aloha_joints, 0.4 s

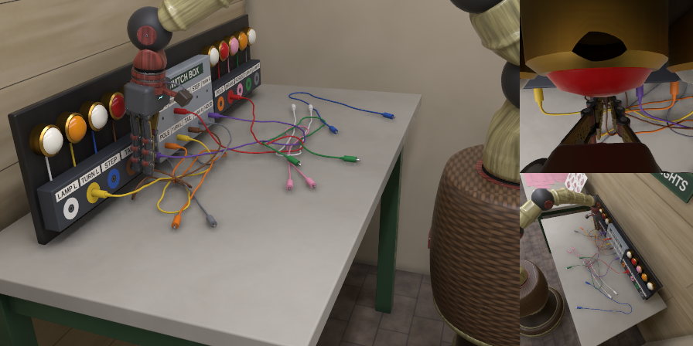R joints -20 35 19 64 -5 52 23, 760 249 872, 18 -1 -98, -1 -100 0, 13. Torso joints 97. Base. Camera 127 1161 1331, 35 -84 -42, -93 -37 -4
[-0.351, 0.610, 0.337, 1.112, -0.083, 0.912, 0.402, 0.10, 0.097, 0.000, 0.000, 0.000]

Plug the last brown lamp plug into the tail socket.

[-0.351, 0.594, 0.348, 1.125, -0.103, 0.858, 0.417, 0.05, 0.097, 0.000, 0.000, 0.000]
